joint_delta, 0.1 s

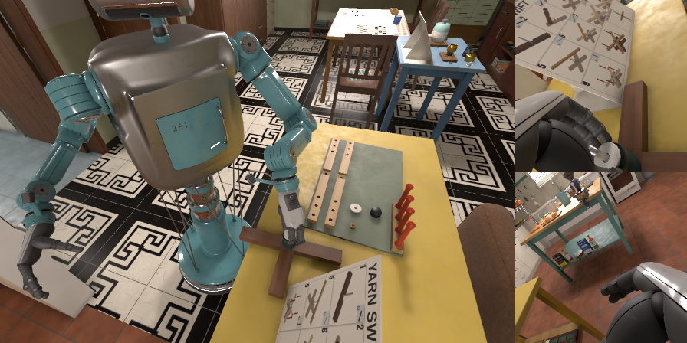R joints -52 6 47 129 76 -29 52, 243 -455 108, 83 44 -35, 35 -89 -30, 96, tips 15 -12 123, 21 106 124, 4 106 125. L joints 42 23 -53 107 21 -81 41, 490 68 74, 1 -1 -100, -96 29 -1, 31, tips 15 -23 125, 21 -68 126, 4 -70 126. Torso joints 363. Base. Camera 759 -207 678, -60 41 -69, 59 81 -4

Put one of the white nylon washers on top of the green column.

L501499500501498496505501t500501500i500499500m500499500 B500500500
